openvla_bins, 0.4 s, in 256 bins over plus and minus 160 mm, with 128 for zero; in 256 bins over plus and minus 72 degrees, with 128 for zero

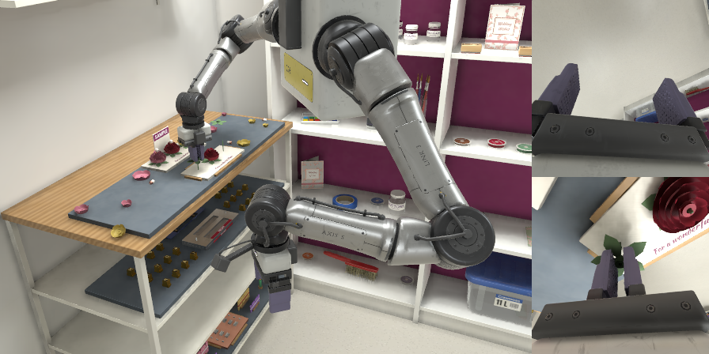R -223 -69 1644, 4 89 45, 84 -27 47, 12. L 12 214 980, 4 89 45, -27 -42 87, 94. Base. Camera 742, -4 -89 -45

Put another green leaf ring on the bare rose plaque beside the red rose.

128 132 130 128 128 128 29 128 128 128 128 128 128 255 128 128 128
